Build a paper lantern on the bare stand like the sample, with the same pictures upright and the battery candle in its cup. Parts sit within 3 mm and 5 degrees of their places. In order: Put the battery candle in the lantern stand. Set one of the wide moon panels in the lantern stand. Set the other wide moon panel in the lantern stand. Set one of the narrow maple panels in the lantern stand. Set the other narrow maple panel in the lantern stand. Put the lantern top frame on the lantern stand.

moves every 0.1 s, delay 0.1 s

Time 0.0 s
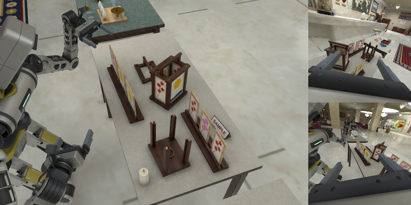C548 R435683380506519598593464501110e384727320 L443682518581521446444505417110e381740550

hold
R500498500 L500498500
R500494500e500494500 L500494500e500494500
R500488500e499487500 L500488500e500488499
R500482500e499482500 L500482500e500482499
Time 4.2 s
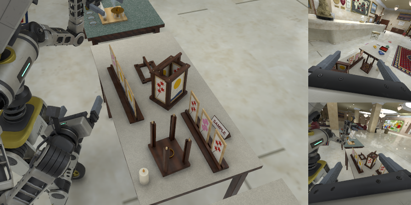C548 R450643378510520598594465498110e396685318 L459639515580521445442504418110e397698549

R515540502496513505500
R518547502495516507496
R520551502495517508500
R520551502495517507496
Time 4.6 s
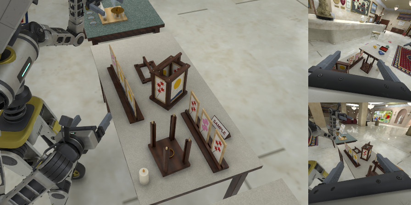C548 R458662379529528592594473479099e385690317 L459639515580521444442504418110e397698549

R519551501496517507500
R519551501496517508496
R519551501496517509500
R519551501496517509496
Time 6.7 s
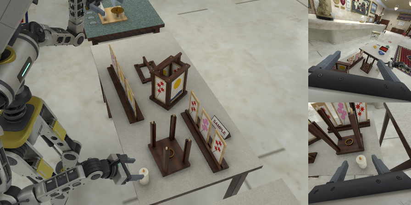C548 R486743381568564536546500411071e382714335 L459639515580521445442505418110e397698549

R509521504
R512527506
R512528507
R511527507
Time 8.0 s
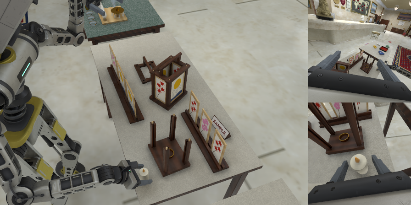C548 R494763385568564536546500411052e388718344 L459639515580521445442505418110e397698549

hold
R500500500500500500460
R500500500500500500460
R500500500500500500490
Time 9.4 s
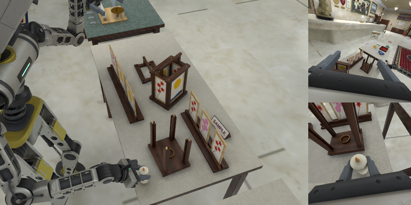C548 R494755385568564536546500411039e388717342 L459639515580521445442505418110e397698549

R502457501
R502452502
R502448502
R502446502
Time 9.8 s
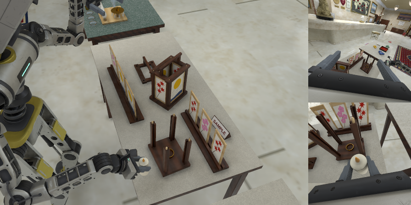C548 R495736385568564535546500411039e392713339 L459639515580521445442505418110e397698549

R502446502
R502447502
R503450504
R505455506500501500500
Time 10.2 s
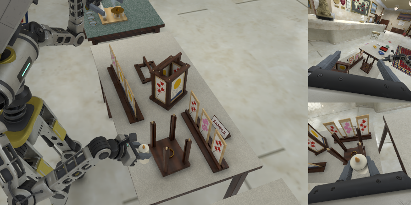C548 R495713386568564535546500411039e401706337 L459639515580521445442505418110e397698549

R510469511
R514484515500501500500
R515497517500501500500
R515505517
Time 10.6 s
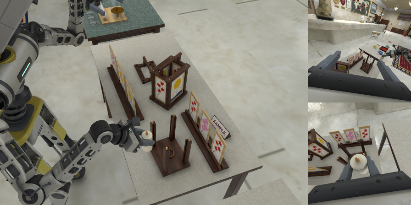C548 R500701391568564534545500411039e410703342 L459639515580521445443504418110e397698549

R519511520500502499500
R524514525e516504528
R529517531500502500500
R531520535500503500500
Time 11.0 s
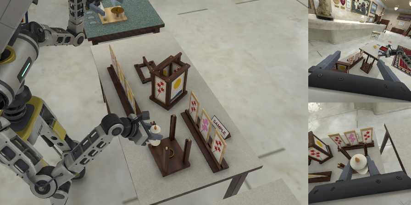C548 R509706401569564533543500410039e417704353 L459639515580521445443505418110e397698549

R530521533
R526521528500502499500
R517521519
R509520511
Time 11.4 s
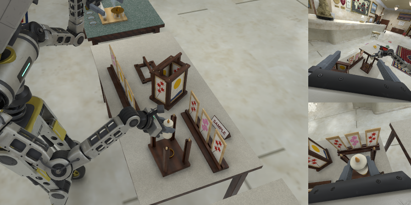C548 R521716415570564531540500408039e422703365 L459639515580521445443505418110e397698549

R504513504
hold
hold
hold
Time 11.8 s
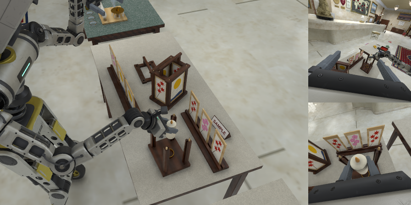C548 R523720416570564531540500408039e422703367 L459639515580521445442505418110e397698549

R499512500499501501500
R498524500
R498533501
R499537500
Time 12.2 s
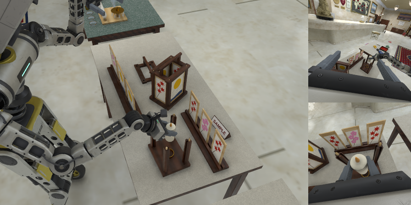C548 R522729417570565529539499408039e420706368 L459639515580521445442504418110e397698549

R500540500
R500539500
R500536500
R499532500
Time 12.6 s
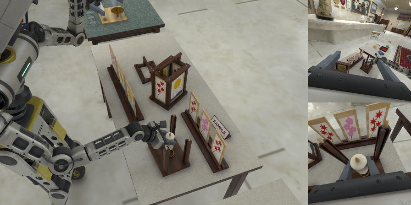C548 R522744417570565529539499408039e418708370 L459639515580521445442504418110e397698549

R499524500
R500517500
R500512500
R500510500
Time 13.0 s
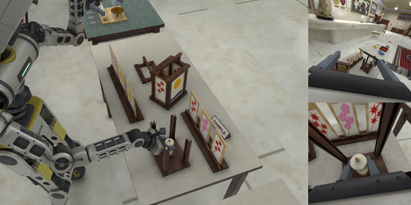C548 R522754417570565529539499408039e418710373 L459639515580521445442505418110e397698549

R500509500
R500508499
hold
hold
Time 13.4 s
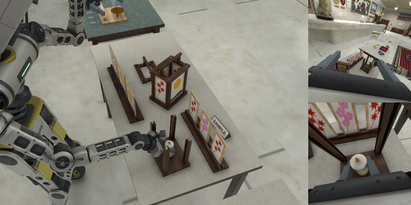C548 R522757416570565529539499408039e418710373 L459639515580521445442505418110e397698549

hold
R499501500500500501517
hold
R500500500
hold
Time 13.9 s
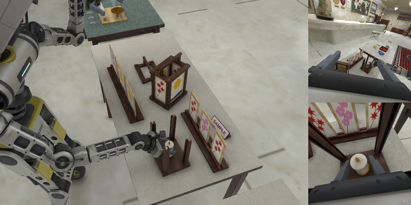C548 R522758416570565529539500408056e418710373 L459639515580521445442505418110e397698549

R499493500 L501507498501501501494
R495481499 L503520494503504503500
R491468496 L504534489504507505487
R489457494 L505545486506509506500
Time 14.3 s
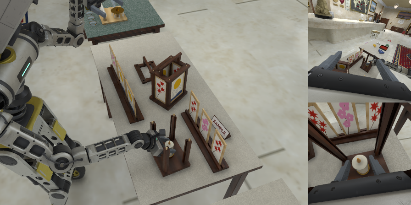C548 R521754416570565530539500408056e417710372 L459643514579524443440505420104e397699548

R487451494e495501483 L506551484507510506490
R487449494 L507552484507510507500
R484451492500499500500 L507552484508510507489
R480453489500498499500 L506553485508511507500e491513490
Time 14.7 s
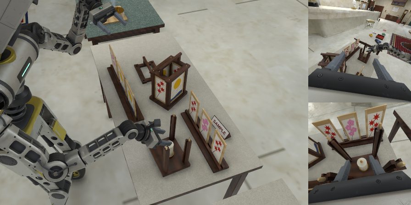C548 R515731413570565529539500408056e414710362 L462667507565538435428506431073e391710541

R474458485500497499500 L505553485508511507490
R470462481501496499500 L506552485508510506500
R468465479501495499500 L506552485508510506489
R467466479501495499500 L506552485508510506500
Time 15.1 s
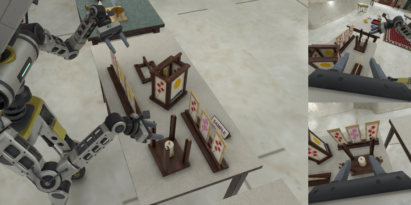C548 R503713406570563533543499410056e410709350 L465690500550552430417506445052e387714538

R467465479501496499500 L506552485509510506490e500505494
R467465479501496499500 L506551486509510505500e504504493
R467466478501495499503 L505545488508509505495e505503495
R467465478501495499500 L504535491506507504500
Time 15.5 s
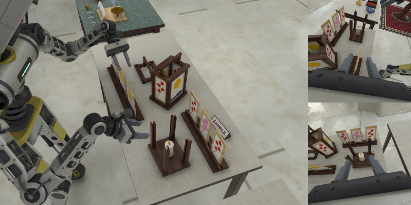C548 R489698397569561538549499413056e403705337 L468713494534564431409504459036e388716536

R467465479502495499500 L503522494504504502500
R467465479502495499500 L501509497
R467465479501495499500
R467465479501495499500e484486481 L500499500500500500500
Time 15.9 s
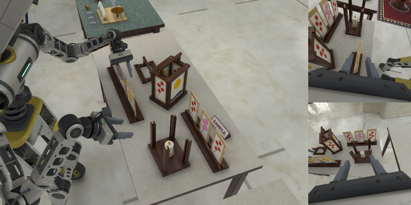C548 R474683387567559544555500416059e397698326 L469721491529568433407504464036e389716535

R471469481501496499500
R477476485501497499500 L500500500
R486484491
R494493496501499500500
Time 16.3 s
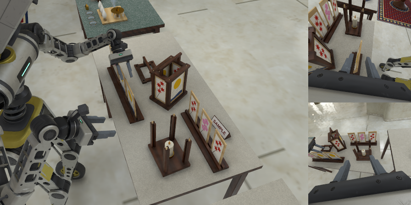C548 R463671380566558548559500419059e392694321 L469720491528568433407504464036e389715535

R499498499
hold
hold
L501508497
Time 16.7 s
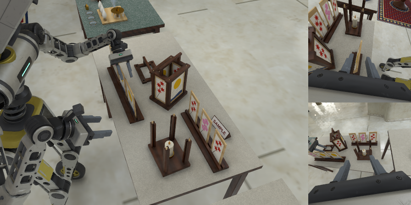C548 R462670379566557549560500420059e392694321 L469720491529568433407504464036e389715535

L503517494
L504523491
L504523491
L503518493
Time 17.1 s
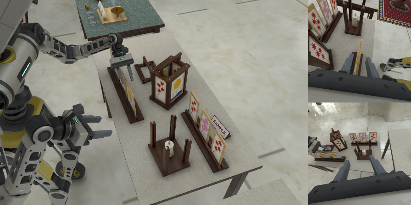C548 R462670379566557549560500420059e392694321 L470728489528568433407503464036e388718532

L502513495
hold
L500502499
hold
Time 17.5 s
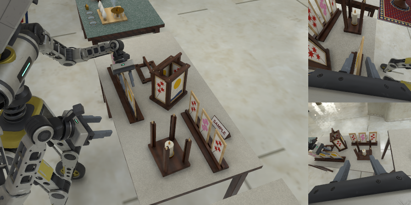C548 R462670379566557549560500420059e392694321 L471732487529568433407504464036e387719531

L500500500500500500482
hold
hold
hold
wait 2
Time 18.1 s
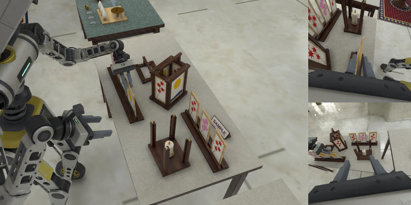C548 R462670379566557549560500420059e392694321 L471732487529568433407504464018e387719531

L500500500500500500482
hold
hold
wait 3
L499488500e505500499
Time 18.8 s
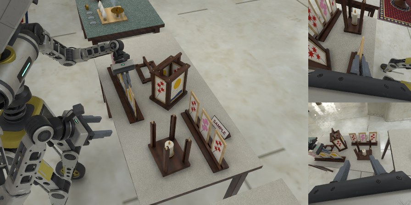C548 R462670379566557549560500420059e392694321 L471732487529568433407504464005e387719531

L499475500
L499467499
L500463499
L500459498
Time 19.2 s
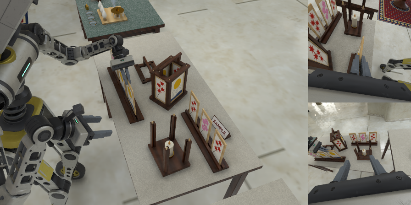C548 R462670379566557549560500420059e392694321 L470722487529568433407504464005e392716533

L501456497e523488503
L502452495e528486501
L503449493e529477508
L504449490e530470512
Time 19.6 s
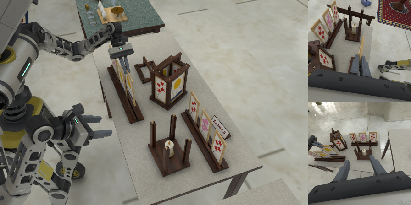C548 R462670379566557549560500420059e392694321 L471702485529568433407504464005e403709536

L506451487e530467510
L511458478e532469502
L515466471499499500500
L516478466
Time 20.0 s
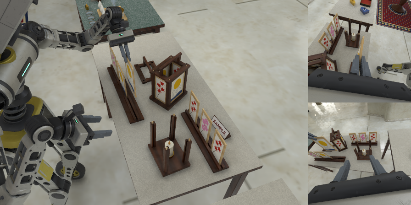C548 R462670380566557549560500420059e392694321 L475682477528569433407503464005e417696536

L515488466
L513495472
L512498476500499501500
L515499470
